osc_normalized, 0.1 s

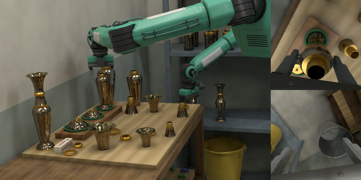R 561 -127 746, 0 0 -100, 0 100 0, 110. L 678 353 985, 0 1 -100, -70 -72 -1, 73. Base. Camera -692 1599 1394, 67 -71 -24, -74 -67 -6

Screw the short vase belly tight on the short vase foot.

[0.000, 0.000, 0.000, 0.000, 0.000, 0.000, -1.00, 0.000, 0.003, -0.003, 0.000, 0.000, 0.000, 0.40, 0.000, 0.000, 0.000]
